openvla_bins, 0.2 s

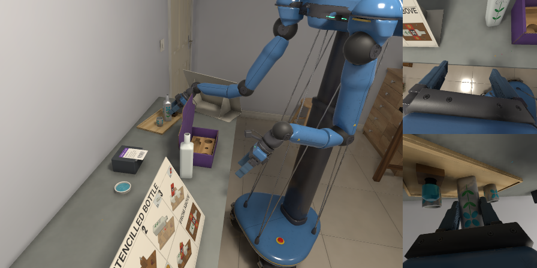R -200 -152 1604, -77 63 13, 27 50 -82, 45. L 161 140 1021, -63 68 38, 24 -30 92, 94. Base. Camera 773, 5 -86 -51

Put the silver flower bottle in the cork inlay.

128 127 128 128 128 128 97 128 128 128 128 128 128 255 128 128 128
